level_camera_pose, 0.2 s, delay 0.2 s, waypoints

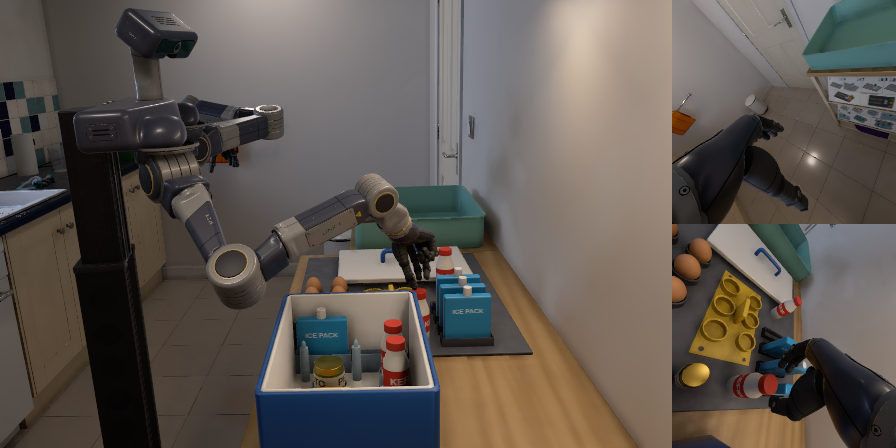R 154 454 1183, 26 96 -13, 42 0 91, 44, tips 15 17 124, 24 77 125, 6 77 126, -10 40 66, -22 39 59. L -404 340 2038, 0 100 0, -58 0 -81, 96, tips 15 12 123, 21 -106 124, 4 -106 125, -13 -107 122, -28 -104 102. Base. Camera 612, -1 27 96, 100 4 0
R538613546526596487542500591044t500500500i500500500m500500500r500500500l500500500 L399585759500600500442500419096t500500500i500500500m500500500r500500500l500500500 B500500500

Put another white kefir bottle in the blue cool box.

R538614545527596488542500591044r500500499 L399585759500600500441500419096 B500499500
